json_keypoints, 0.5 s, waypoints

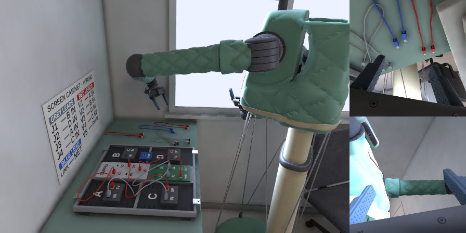R 244 -190 1178, 20 47 86, 98 -15 -14, 110. L 721 -77 1025, -51 0 -86, -28 -95 16, 72. Base. Camera -108 1272 1664, 44 -80 -41, -88 -48 1
{"right": {"points": [220.8, -246.5, 1074.6, 180.9, -180.8, 1187.3, 308.1, -200.0, 1168.6]}, "left": {"points": [782.2, -77.5, 1127.9, 708.4, -120.7, 1032.0, 734.2, -33.8, 1017.0]}, "base": [0.0, 0.0, 0.000]}

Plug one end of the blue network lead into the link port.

{"right": {"points": [220.9, -246.7, 1074.5, 180.9, -180.9, 1187.2, 308.1, -200.1, 1168.6]}, "left": {"points": [776.8, -85.4, 1088.0, 708.5, -130.9, 989.1, 708.5, -39.0, 989.5]}}
